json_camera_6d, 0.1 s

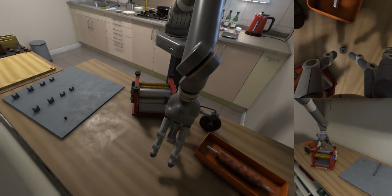R 106 128 523, -7 76 64, -48 54 -69, 35, tips 0 -30 176, 30 123 159, 0 28 178, -30 123 159. Base. Camera 480, 7 -76 -65
{"arm": {"position": [0.106, 0.128, 0.523], "rotation": [0.874, 0.358, -0.329, -0.481, 0.540, -0.691], "gripper": 0.035, "thumb": [0.000, -0.030, 0.176], "index": [0.030, 0.123, 0.159], "middle": [0.000, 0.028, 0.178], "ring": [-0.030, 0.123, 0.159]}, "base": [0.000, 0.000, 0.000]}

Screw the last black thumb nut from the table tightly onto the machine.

{"arm": {"position": [0.105, 0.140, 0.532], "rotation": [0.877, 0.354, -0.325, -0.476, 0.542, -0.693], "gripper": 0.035, "thumb": [0.000, -0.030, 0.176], "index": [0.030, 0.125, 0.157], "middle": [0.000, 0.028, 0.178], "ring": [-0.030, 0.125, 0.157]}, "base": [0.000, 0.000, 0.000]}
